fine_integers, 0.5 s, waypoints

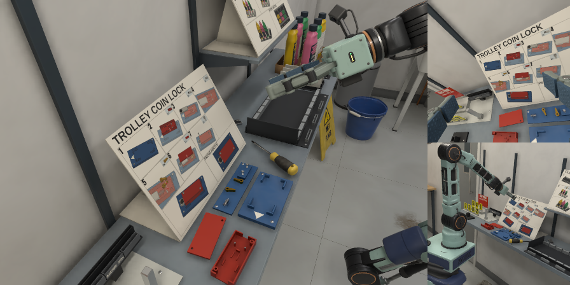R 544 -74 336, 90 7 -43, -9 -93 -35, 138. Camera 585 472 615, 11 -78 -61, -99 -12 -3
54419,-7410,33622,-24320,3889,-15195,13800

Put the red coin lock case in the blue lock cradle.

61406,-448,20360,-27527,5021,-11847,13800
